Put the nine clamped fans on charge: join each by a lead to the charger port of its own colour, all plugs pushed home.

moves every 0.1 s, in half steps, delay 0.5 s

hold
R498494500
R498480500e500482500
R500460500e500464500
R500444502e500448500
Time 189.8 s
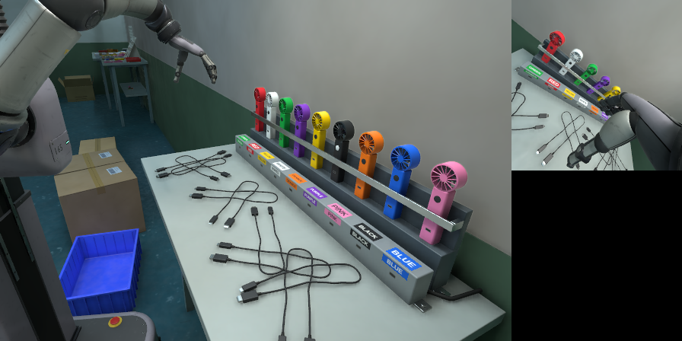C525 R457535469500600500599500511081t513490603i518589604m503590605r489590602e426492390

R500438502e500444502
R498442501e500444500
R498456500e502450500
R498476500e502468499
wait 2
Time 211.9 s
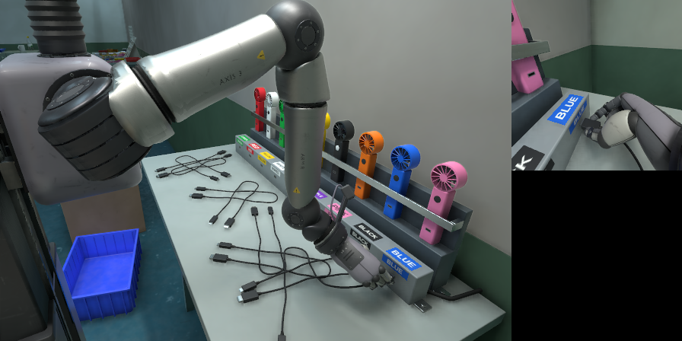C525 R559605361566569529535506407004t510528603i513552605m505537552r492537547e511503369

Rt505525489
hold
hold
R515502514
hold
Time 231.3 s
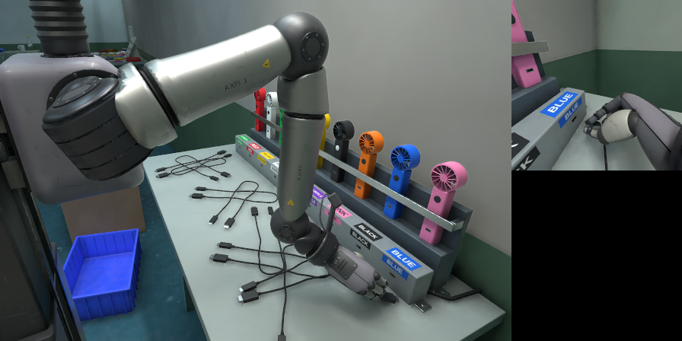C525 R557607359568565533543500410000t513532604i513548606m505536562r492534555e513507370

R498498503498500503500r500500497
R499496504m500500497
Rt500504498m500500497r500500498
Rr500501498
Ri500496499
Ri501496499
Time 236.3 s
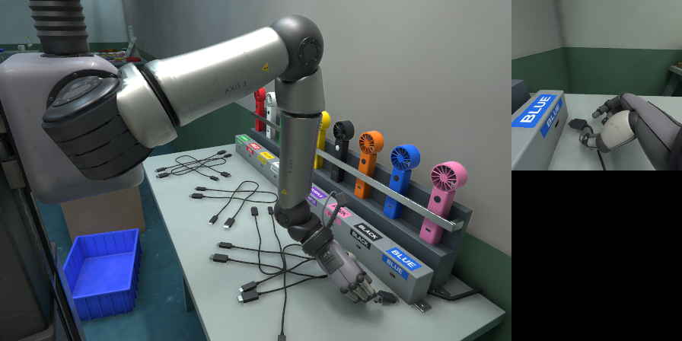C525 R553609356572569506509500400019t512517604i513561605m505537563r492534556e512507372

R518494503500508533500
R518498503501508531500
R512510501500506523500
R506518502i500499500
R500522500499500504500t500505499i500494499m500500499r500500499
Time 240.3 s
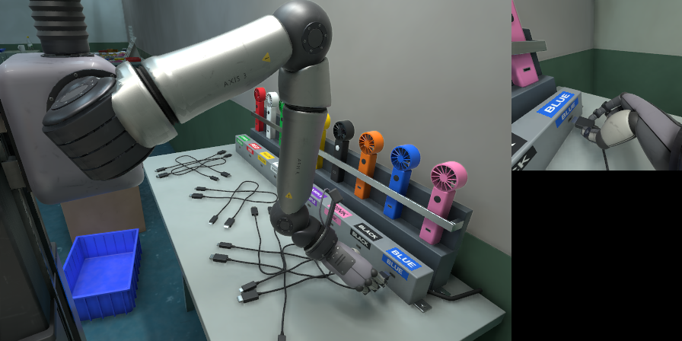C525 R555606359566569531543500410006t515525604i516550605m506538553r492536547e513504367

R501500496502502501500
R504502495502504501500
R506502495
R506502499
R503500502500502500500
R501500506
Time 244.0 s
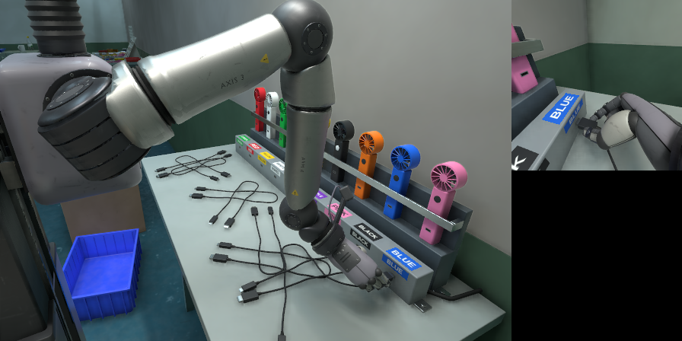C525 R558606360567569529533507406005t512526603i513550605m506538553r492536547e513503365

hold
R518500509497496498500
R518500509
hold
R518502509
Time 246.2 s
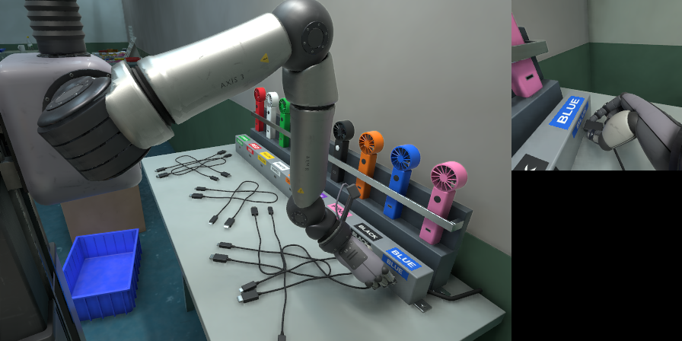C525 R561605361567569529532508406004t505528602i513551605m506538553r492536547e513503365

R499502502t500499500i500501500
Rt500498500i500502500
R499502502t500497500i500502500
Rt500496500i500503500
R496500499
R484500495497494498500t500499500
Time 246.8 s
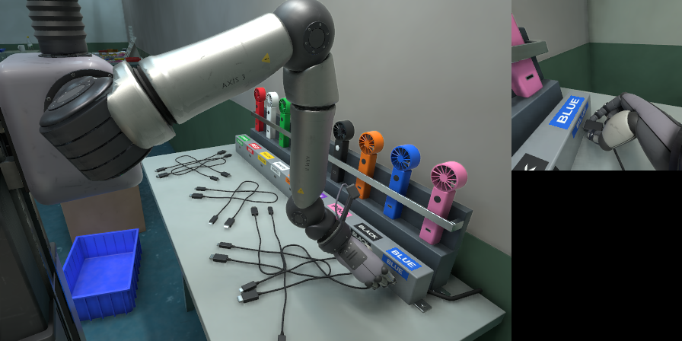C525 R561606361567569529533508406005t505527602i513553606m506538553r492536547e513503364

R471500488492488497500t504499501m500499504r500499504
R461502483489482494500t506499502m500500505r500498505
R461502483488482493500t506499502m500500505r500498506
R471502488491486496500t504499501m500500504r500499504
Rm500500502r500500503
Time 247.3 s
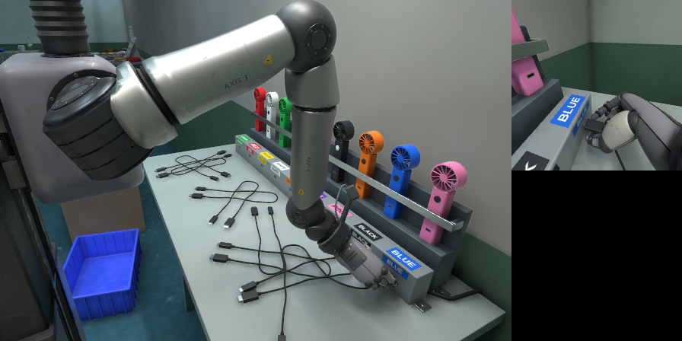C525 R561606361567568529534508406011t505523602i513556606m506538553r492536547e514503364

R494498498t502500500m500500502r500500502
Rt501504500i500494499m500499503r500500502
Rt501505500
Ri500494500
Rt500504500i500496500
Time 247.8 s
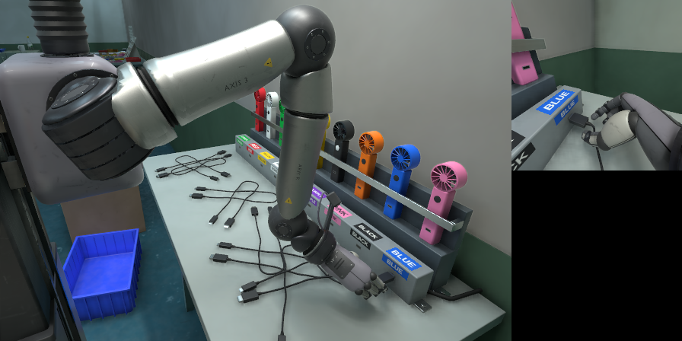C525 R554607358566568532544500410013t511522604i513557606m506537559r492534554e514505366

Rt500502500i500499500
Rt500507498i501493498r500500499
Rt500502500i500499500r500500499
Rt501508498i502492498m500500499
Rt502516494i503484493m500500498r500500498
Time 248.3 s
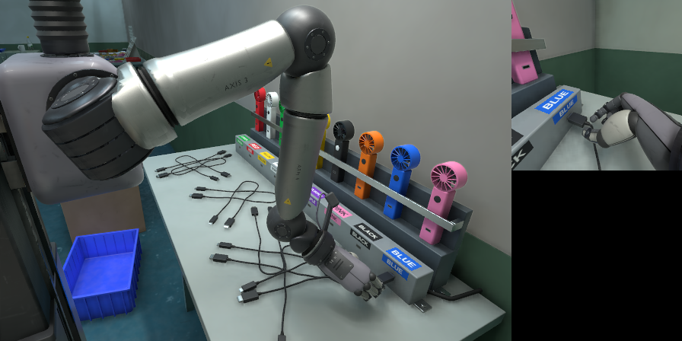C525 R554607358565569532544500410004t513527604i513550606m506536562r492534556e514505366

Rt503520491i504480490m500500497r500500497
Rt502516493i503484492
Rt501511496i502488495m500500497r500500498
Rt501505499i501494498r500500498
Rt501503499i501495499m500500497r500500498
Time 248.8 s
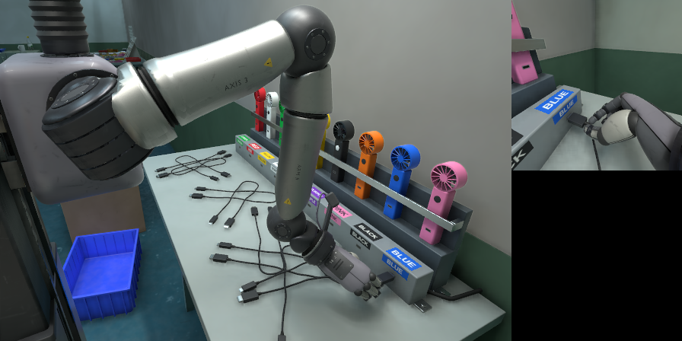C525 R554607358565569532544500410000t513532603i514545604m506536561r492534554e514505366

Rt501504499r500500498
R500500503t500502499i500497499r500501499
R505500506t500502500m500501500
R507500508t500501500i500499500r500501501
R510498507m500500502r500500502
R510498507t501501500i500499500
R513496510m500500502r500499502
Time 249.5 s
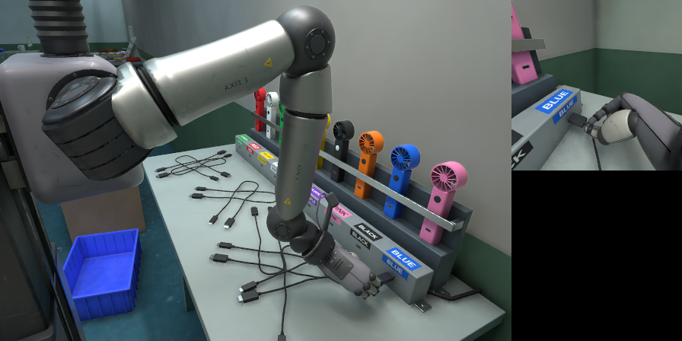C525 R554607358565569532544500410000t513532604i514545605m506536556r492534550e514505366

R514498511m500500502
R518498513i500499500r500500502
R518498516
Rm499500501r500500501
Rt500498501i500502500m499500503r500499502
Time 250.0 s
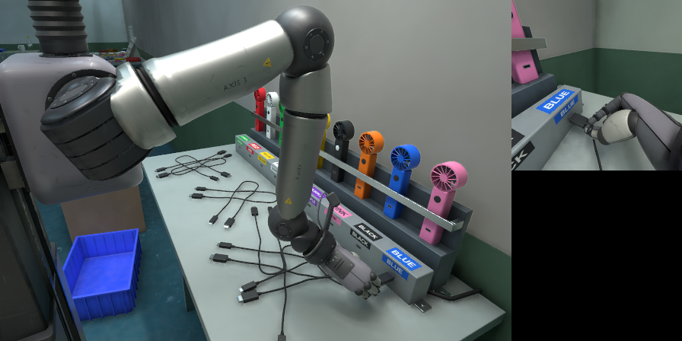C525 R555607358565569532543500410000t512531604i514546605m506537558r492535551e514505366

Ri500501499m500500502
Rt501497501m500500502
hold
Rt502498500i501497499
R502500504500500500500t501500500i501496499
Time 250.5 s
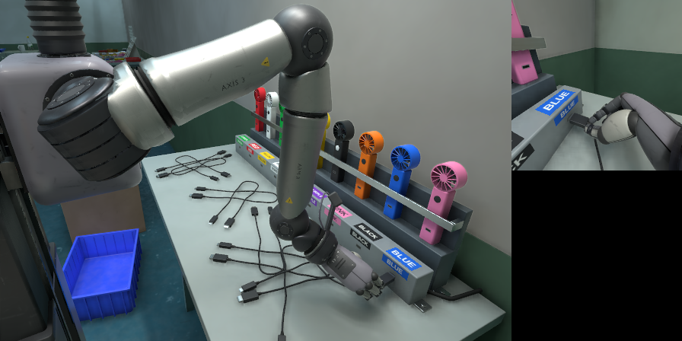C525 R555607358565569531543500410000t512532604i513549606m505537560r492534554e514505366

hold
R502500504i501495499
Ri501495499
Ri501495499
Ri501495499
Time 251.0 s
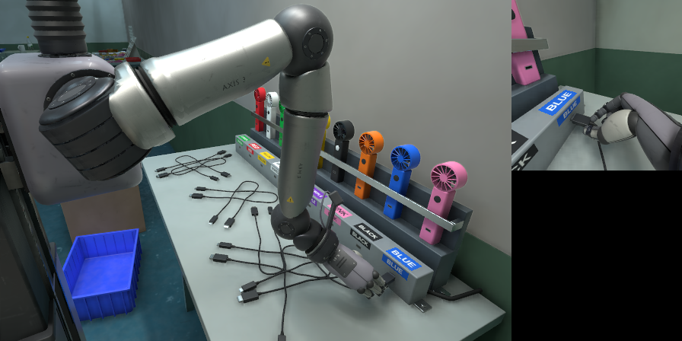C525 R556607359565569531543500410003t513529605i513552606m505537562r492533555e514505366

R506500509501498498500t499502499i501494499
R510500513500496497500
R514500515
R515500516t500502499i501494498
R515500516501498498500
Ri501493498
hold
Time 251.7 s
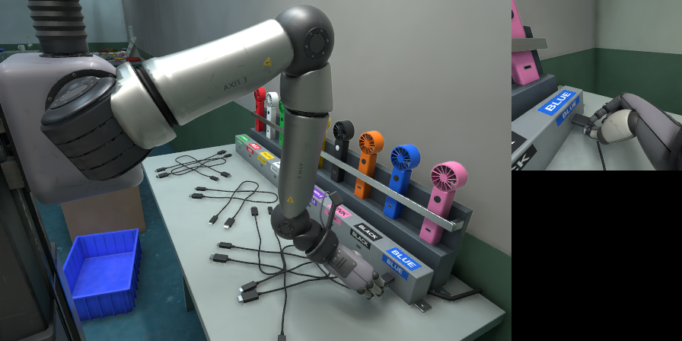C525 R556607358565569531543500410002t513529605i513550606m505537562r492533555e514505366

Ri501492498
Ri502491498
hold
R514498518i502490497
R513496522t501502500
R516496525
R517496523i502490497
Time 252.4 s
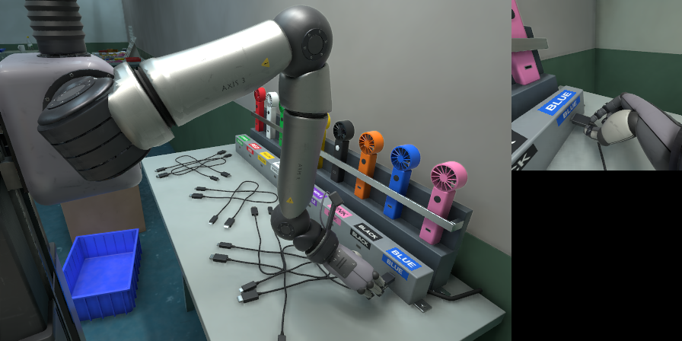C525 R556607359566569531543500410002t512530604i513551606m505537562r492533555e514505366

R517498520
hold
hold
R518500516
Rt501497500i501495497
R515500514t501491500i501500497
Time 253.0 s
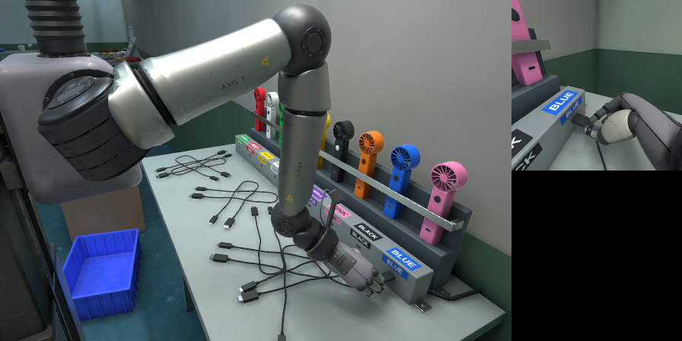C525 R556606360566569531543500410000t512530604i513550606m505537562r492533555e513505367

R510500510t501489500i501502498
R506500505t500492500i501502499
R503500500t500497500i501501500
R501498498t499500500i500502500
R500494497i500503501
R489484494i500504501
R476472489t500497500i500509502
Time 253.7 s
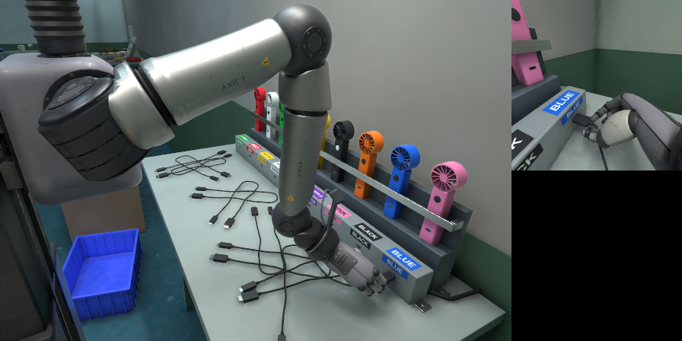C525 R556606360565569531543500410010t513522604i513553604m505537562r492533555e513505367

R459454481i500508501
R448442476i499505501
R448442476i499501500
R456454482
R473472489
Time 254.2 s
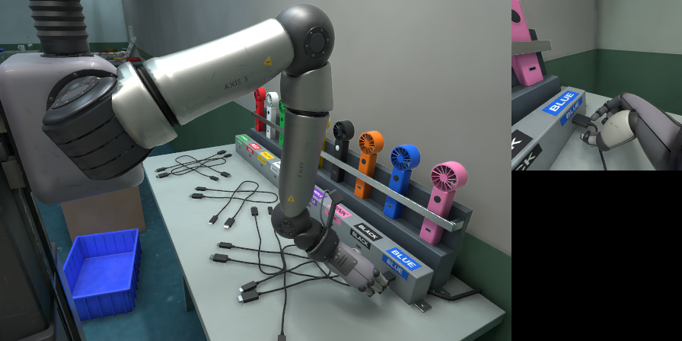C525 R556605359566568532544500410013t512521604i513555604m505537562r492533555e513503366

hold
hold
hold
R499498502 B499500500
B491501500
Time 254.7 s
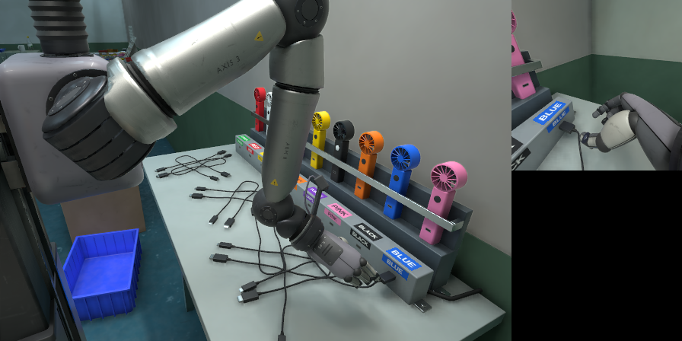C525 R546595354566568532544500410019t513518604i513561605m505537562r492533555e509493363

B476501500
B459502500
B449503499
B446503499
B452503499
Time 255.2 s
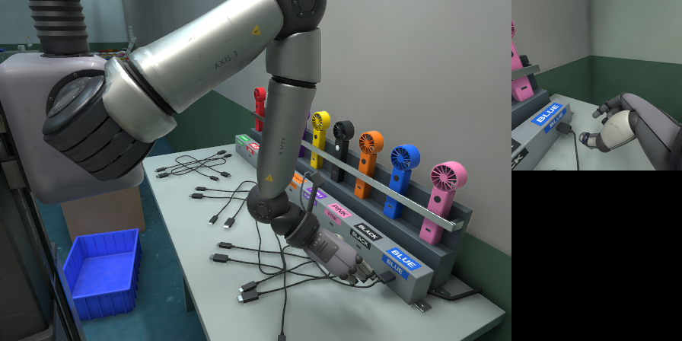C525 R545594354565569532544500410019t513518604i513561605m505537562r492533555e508493362

B464502500
B482501500
hold
hold
hold
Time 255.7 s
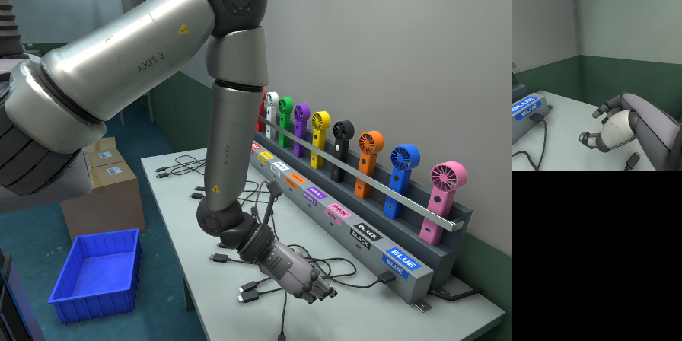C525 R522594342566568532544500410019t513518604i513561605m505537562r492533555e486493351

hold
hold
hold
hold
R495500524500494500500
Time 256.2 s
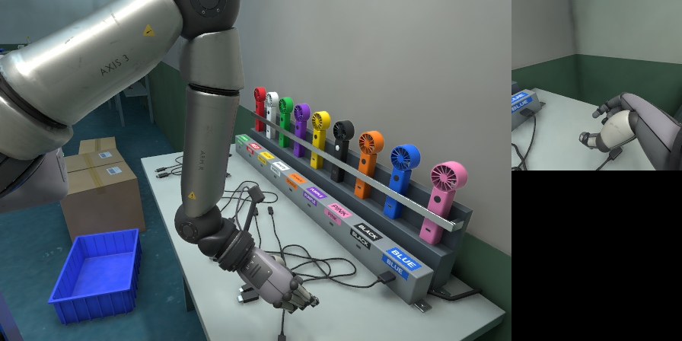C525 R519594341565569532544500410019t513518604i513561605m505537562r492533555e482493349

R487500548500488500500
R476502585500480500500
R470504610500474500500
R466506627500466500500
R466506632500460500500
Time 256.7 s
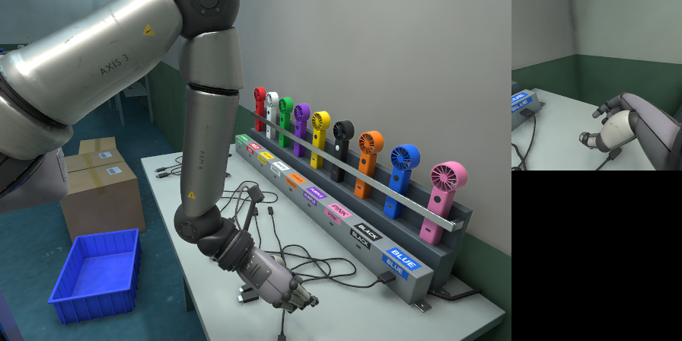C525 R519594341565568532544500410019t513518604i513561605m505537562r492533555e482493349

R466504632500452500500
R466504632500444500500
R466504632500438500500e472506544
R466506632500436500500e473506540
R470506630500436500500e477506533
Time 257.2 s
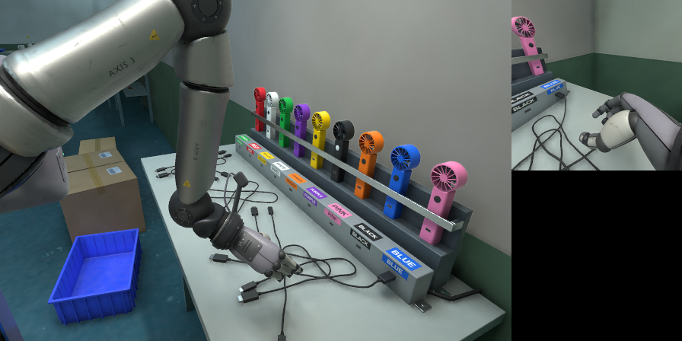C525 R513595363558568544561500421019t513518604i513561605m505537562r492533555e478494359

R470508625502434501500e490510520
R474516621502432501500e516522499
R474528614500432500500e526536495
R479542597501438498500e530548497
R484550578501446498500e522554507
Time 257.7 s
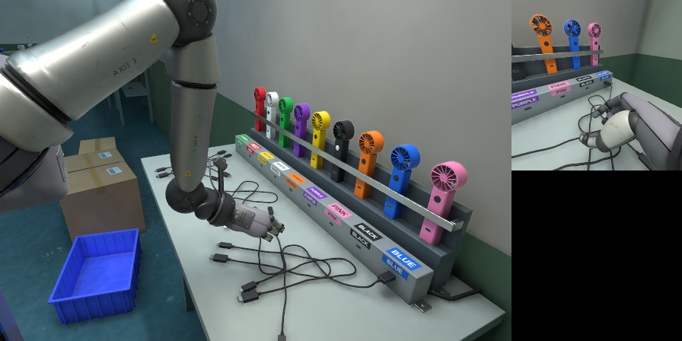C525 R505597392534569564588500453019t513518604i513561605m505537562r492533555e473496368

R491548556500460500500
R493540540500472500500
R494524521500484500500
hold
hold
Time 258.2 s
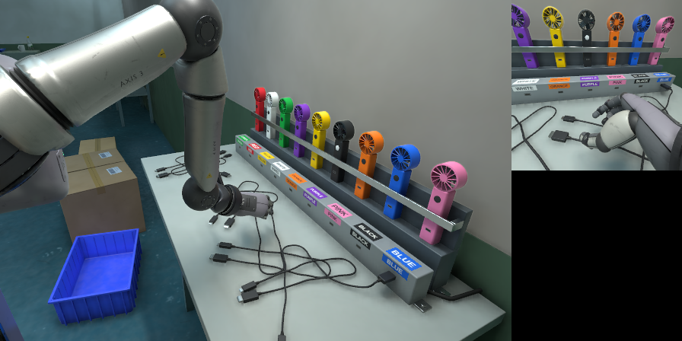C525 R500603415502568573600500498019t513518604i513561605m505537562r492533555e476503369

hold
hold
hold
R500498500
R501498498
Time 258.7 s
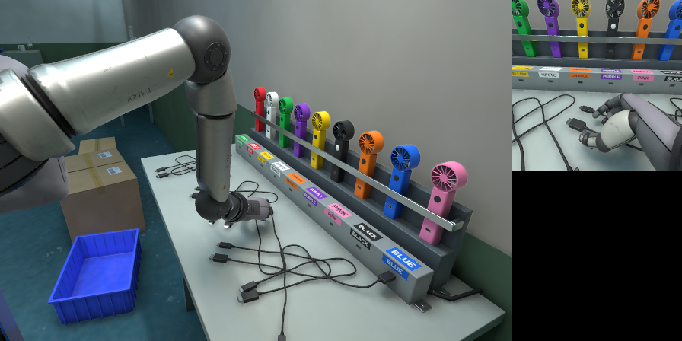C525 R498609420492568573599500511019t513518604i513561605m505537562r492533555e478509370

hold
R500500500
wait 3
R499498514t500501500
R500498527i500499500
R499502537
R499508537500498500500
R498516526
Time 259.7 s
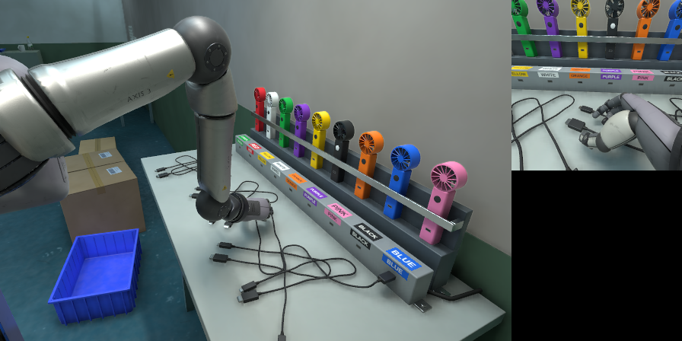C525 R499609420492568573599500511019t513518604i513561605m505537562r492533555e478509370

R498522513t500502500i500498500
R496522505t500505499i500496499
R499518502t500503500i500498500
R499514502t500504500i500497500
R500510500e510512493
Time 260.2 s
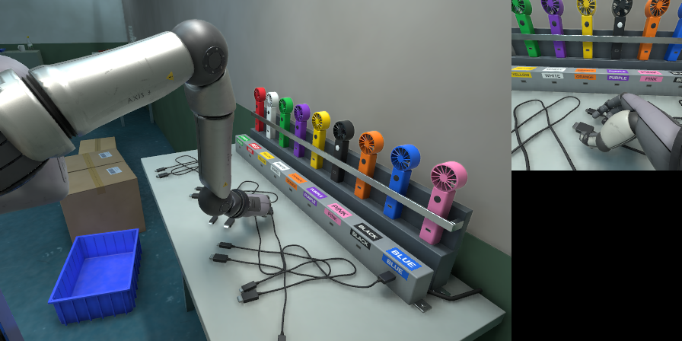C525 R499610426492568573599500511017t513519604i513561605m505537562r492533555e477511372

Rt500503500i500497500e515512486
R498504499t499504500i500496500
hold
Rt499504500i500496500
R496500499t499504500i500495500
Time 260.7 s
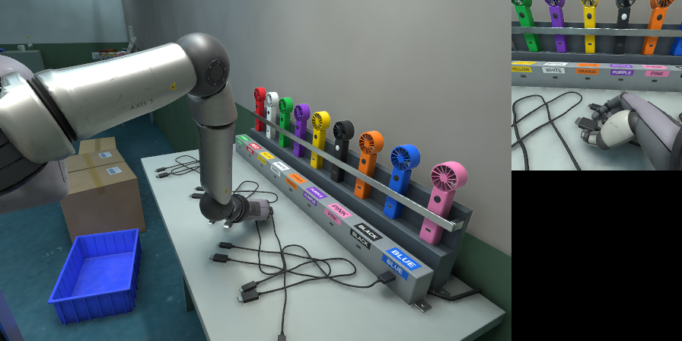C525 R499613427492568573599500511012t514523604i513558605m505536562r492533555e477514373

R497498500t499504500
R497494500t499501500i500497500
R497488500t500506498i501493498m500500499
R497480500t501512496i502487496m500500497r500500498
R497474500t501510497i501490497
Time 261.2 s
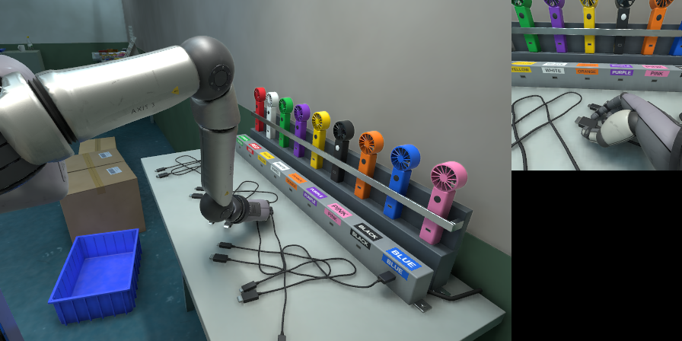C525 R499613426492568573599499511007t514527605i513556606m505536562r492533555e479515371

R498480499t500507498i500493498m500500497r500500497
Rm500500497
Rr500500498
Rm500500497r500500498
hold
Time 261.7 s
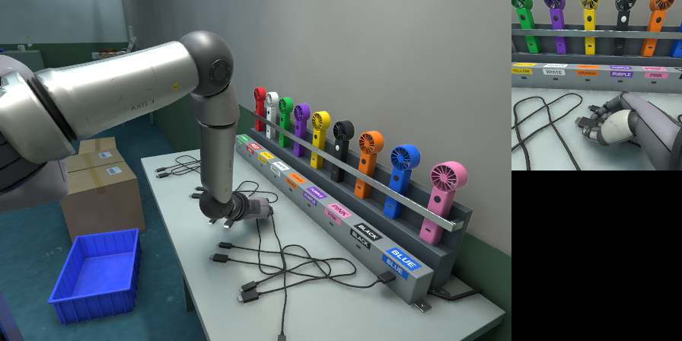C525 R499611426492568573599500511005t513528605i513554606m505537560r492533554e479512371

Rm500500498r500500498
R502490494500506500500
R510474480500514500500m500501498r500501498
R525458456500528500500
R543446430500542500500
R558452406500556500500
R566466392500564500500t501508498r500501499
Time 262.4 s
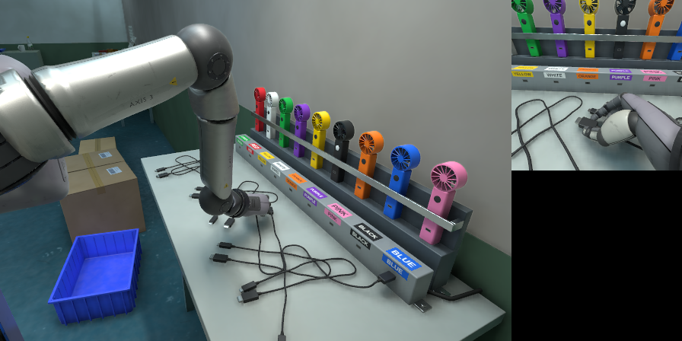C525 R499610426492568573599500511005t513527605i513554605m505537555r492533550e478511370

R570484387500566500500t501509497i501492497
R571494386500566500500t501511496i502490497m500500499
R572500384500568500500t501513495i502488496r500501499
R571500386500568500500t501507498i501493498
R578502391498568499500t501508498i501491498
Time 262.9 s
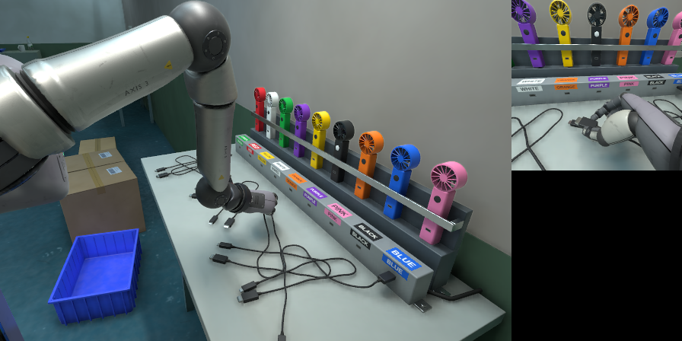C525 R507601414511568572599500485006t513527605i513554605m505538554r492534548e479502365

R585506401498568499500t501510497i502489497
R588514426498562499500t500507498i501493498
R585522464500554500500t500508498i501492498
R574526495500544500500
R556522515500532500500
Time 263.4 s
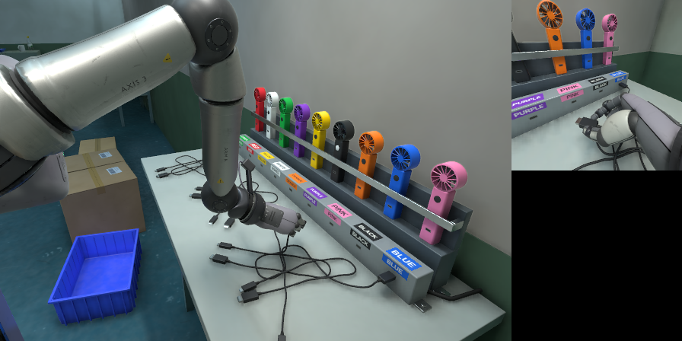C525 R524600389543568559580501440005t514528604i513554605m505538553r492536547e482501359

R535516517500522500500t500507498i501493498
hold
Rr500500501
R499498502m500500501
hold
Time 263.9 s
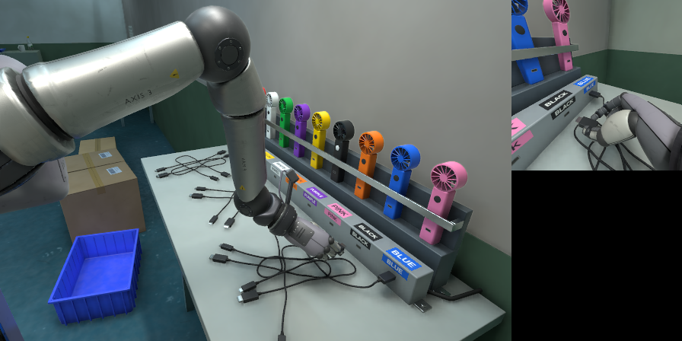C525 R542604378563568537550500413005t514528604i513554605m505538553r492536547e486509359

hold
hold
R503498502498502496500
R508498506496504492500
R510498507
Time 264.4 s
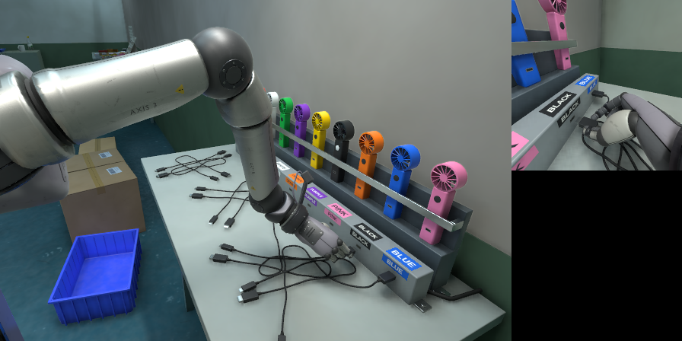C525 R546606379566568532544500410005t514528604i513554605m505538553r492536548e486512360

R510496507496502495500
R504498505
R501498506
R498498506
R498500506
R498500506
R498500506
